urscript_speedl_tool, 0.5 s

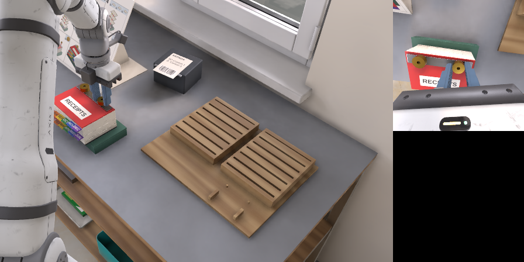R -207 706 826, 0 100 0, 86 0 -52, 25. Camera 826, 4 70 71, 100 -6 0

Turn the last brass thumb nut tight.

speedl(in_tool([0.000, 0.000, 0.000, 0.00, 0.00, 1.96]), a=5)
rq_move(205)
